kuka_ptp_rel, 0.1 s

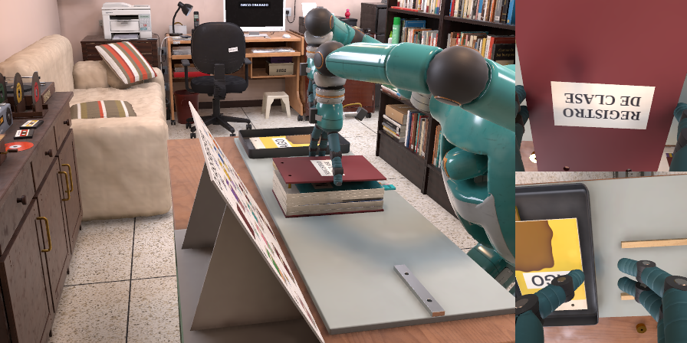R joints 117 100 -59 121 117 -104 -31, 394 -311 140, -1 0 -100, 10 100 0, 35, tips 0 -27 146, 12 26 146, -12 26 147. L joints 140 41 -88 90 -66 85 160, 481 -25 91, 0 -1 -100, 12 99 -1, 126, tips 0 85 140, 12 -83 142, -12 -83 141. Torso joints 358. Base. Camera 932 1011 488, -26 -90 -34, -96 27 0

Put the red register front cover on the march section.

L: PTP_REL {A1 -0.15, A2 -0.06, A3 -0.09, A4 0.06, A5 -0.14, A6 -0.18, A7 0.05}
